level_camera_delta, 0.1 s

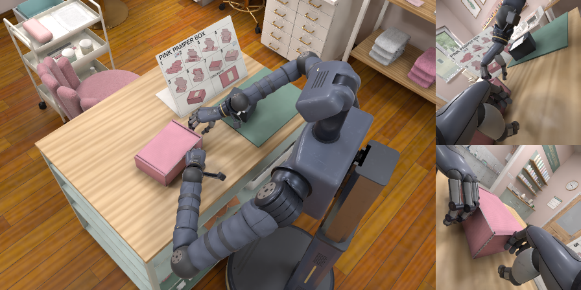R -41 1347 1048, -37 93 -5, -92 -38 -14, 31, tips 15 24 124, 21 70 126, 4 70 125, -12 71 122, -27 73 109. L -26 1356 888, 2 95 31, -6 31 -95, 36, tips 15 -21 124, 21 -72 125, 4 -73 125, -12 -73 121, -28 -75 109. Base. Camera 2233, 2 81 59, 100 -3 0

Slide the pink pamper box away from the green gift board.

R478500502500499500499t500501500i500500500m500500500l500500500 L480500503500498500501t500500500i500500500m500500500r500499500l499499500
